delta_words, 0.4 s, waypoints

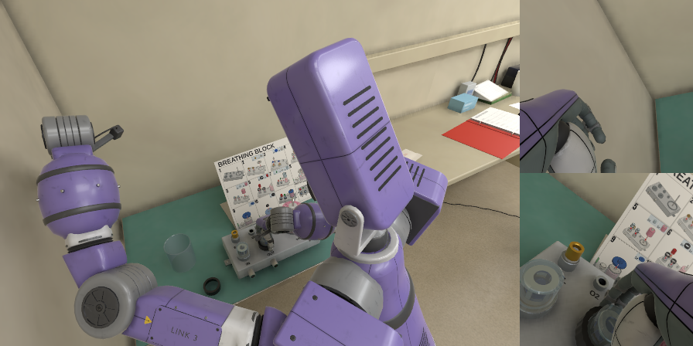R -34 830 676, 0 100 -1, -42 1 91, 55, tips 14 10 125, 24 80 126, 6 80 125, -10 42 57. L -426 425 510, 0 100 1, 82 0 -57, 12, tips 17 -28 106, 17 -66 108, 6 -43 74, -10 -41 66. Base. Camera 910, -4 61 79, 100 7 0

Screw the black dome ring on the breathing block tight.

R right 1 down 1 ccw 38 open 11t501496500i500506500m500507500r500499505 L right 0t500501500i500501500m500500500r500500499 B500500500
